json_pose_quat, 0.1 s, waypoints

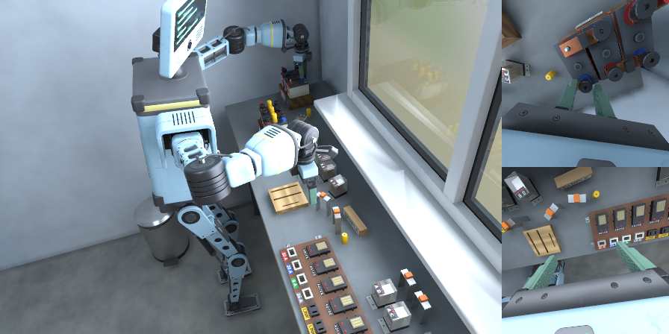R 332 -436 250, 0 1 -100, 0 -100 -1, 110. L 604 401 166, 0 -1 -100, 63 78 -1, 31. Base. Camera 96 -1275 1113, 7 76 -65, 96 -22 -15
{"right": {"position": [0.332, -0.436, 0.250], "rotation": [0.005, -1.000, 0.000, -0.001], "gripper": 0.110}, "left": {"position": [0.604, 0.401, 0.166], "rotation": [0.000, -0.335, -0.942, 0.004], "gripper": 0.031}, "base": [0.000, 0.000, 0.000]}

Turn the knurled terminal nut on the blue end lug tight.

{"right": {"position": [0.333, -0.436, 0.250], "rotation": [0.000, -1.000, 0.000, 0.000]}, "left": {"position": [0.604, 0.401, 0.169], "rotation": [0.000, -0.339, -0.941, 0.004], "gripper": 0.000}}
